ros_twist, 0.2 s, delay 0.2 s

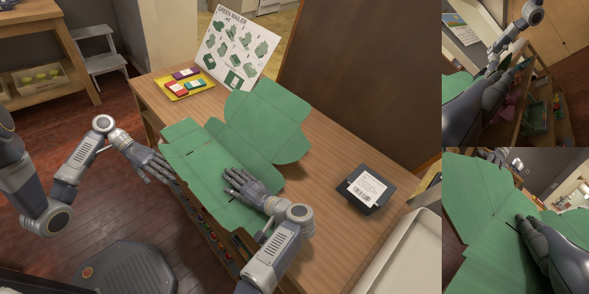R 551 -128 812, 1 34 -94, -3 94 34, 32, tips 56 104 74, 27 146 93, 5 157 97, -17 147 95, -40 123 85. L 348 109 829, 16 -44 -88, -31 83 -47, 30, tips 55 -104 74, 26 -143 97, 4 -154 102, -18 -145 97, -39 -120 89. Base. Camera 262 -302 1485, 44 46 -77, 78 -62 7

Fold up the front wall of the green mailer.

right_twist: {linear: {x: 0.000, y: 0.000, z: 0.000}, angular: {x: 0.00, y: 0.00, z: 0.00}}
right_gripper: {position: 0.016}
right_thumb: {thumb_x: 0.000, thumb_y: -0.005, thumb_z: 0.003}
right_index: {index_x: -0.001, index_y: -0.007, index_z: 0.008}
right_middle: {middle_x: -0.001, middle_y: -0.010, middle_z: 0.006}
right_ring: {ring_x: 0.000, ring_y: 0.000, ring_z: 0.000}
right_little: {little_x: -0.002, little_y: 0.003, little_z: -0.005}
left_twist: {linear: {x: 0.117, y: 0.003, z: 0.020}, angular: {x: 0.00, y: 0.00, z: 0.00}}
left_gripper: {position: 0.030}
left_thumb: {thumb_x: 0.000, thumb_y: 0.000, thumb_z: 0.000}
left_index: {index_x: 0.000, index_y: 0.000, index_z: 0.000}
left_middle: {middle_x: 0.000, middle_y: 0.000, middle_z: 0.000}
left_ring: {ring_x: 0.000, ring_y: 0.000, ring_z: 0.000}
left_little: {little_x: 0.000, little_y: 0.000, little_z: 0.000}
cmd_vel: {linear: {x: 0.000, y: 0.000}, angular: {z: 0.00}}
